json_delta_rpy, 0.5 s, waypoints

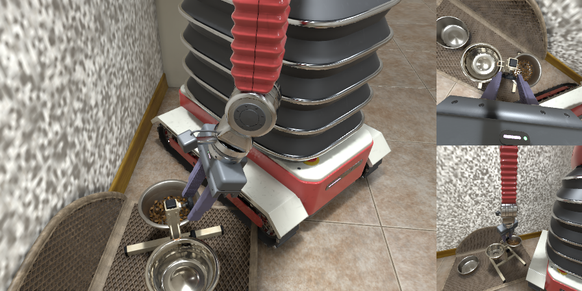R 210 -431 286, -30 -27 -92, -90 39 18, 44. Camera 587 -665 819, -59 47 -65, 63 78 -1

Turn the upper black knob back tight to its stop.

{"arm": {"position": {"x": -0.1, "y": -0.5, "z": -0.6}, "rotation": {"roll": 10.3, "pitch": 20.2, "yaw": 1.2}}}
